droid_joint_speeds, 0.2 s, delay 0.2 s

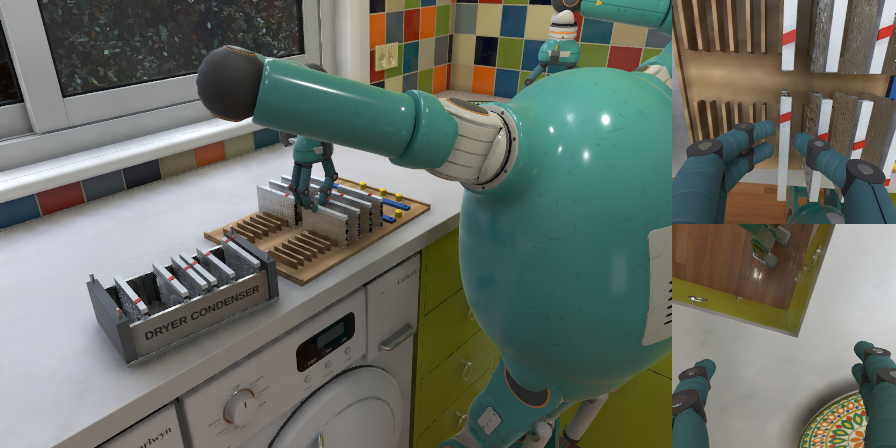R joints 72 104 -36 125 -63 99 -166, 311 -348 201, 1 1 -100, 84 54 1, 126, tips 0 -75 146, 12 74 147, -12 74 147. L joints 109 94 -96 129 -77 77 -20, 345 301 92, 0 0 -100, 27 -96 0, 17, tips 0 18 146, 12 -16 147, -12 -17 146. Torso joints 477. Base. Camera -514 767 525, 77 -46 -45, -52 -85 -3

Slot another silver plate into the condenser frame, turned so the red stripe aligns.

[0.00, 0.00, 0.00, 0.00, 0.00, 0.00, 0.00, 0.00, 0.000, 0.000, 0.000, 0.000, 0.000, 0.000, 0.000, 0.000, 0.000, -0.02, -0.02, -0.01, -0.01, -0.02, -0.02, 0.01, 0.99, 0.000, -0.020, 0.000, 0.000, 0.019, 0.000, 0.000, 0.019, 0.000, 0.000, 0.000, 0.000, 0.00]
